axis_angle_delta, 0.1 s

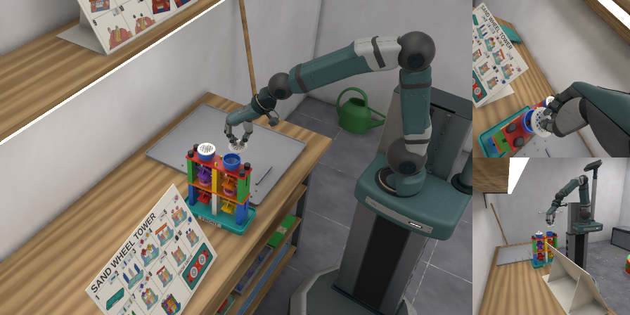R 288 -443 352, -2 -1 -100, 46 -89 0, 6, tips 16 36 124, 21 57 125, 4 56 126. Base. Camera 1272 234 1332, -62 -43 -66, -59 81 3

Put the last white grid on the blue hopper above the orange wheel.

position: 0.4 0.2 0.0; rotation: 0.05 -0.67 0.74 0.6; gripper: 0.0; thumb: -0.1 0.8 -0.2; index: 0.0 -0.5 -0.2; middle: 0.0 -0.4 -0.1
base: 0.0 0.0 0.0
